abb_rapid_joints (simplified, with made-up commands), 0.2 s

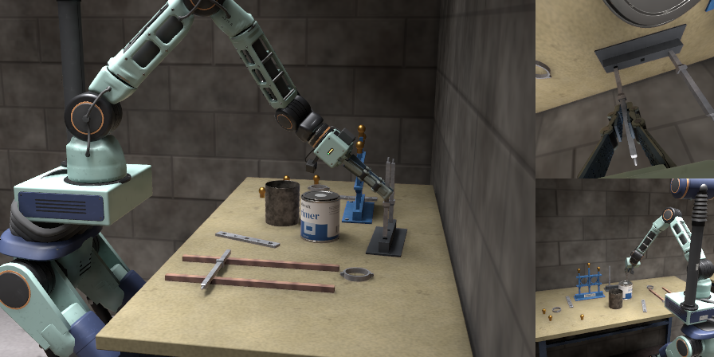R joints -9 38 17 111 -122 34 137, 674 153 150, 78 -7 -62, 9 100 0, 9. Torso joints 291. Base. Camera 679 -1389 533, -18 96 -23, 98 18 0
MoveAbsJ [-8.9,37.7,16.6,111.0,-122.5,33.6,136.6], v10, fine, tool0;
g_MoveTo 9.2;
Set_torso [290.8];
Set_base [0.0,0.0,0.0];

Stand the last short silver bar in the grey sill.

MoveAbsJ [-8.7,38.4,16.8,111.0,-123.6,34.2,137.6], v30, fine, tool0;
g_MoveTo 0.4;
Set_base [0.0,0.1,0.0];
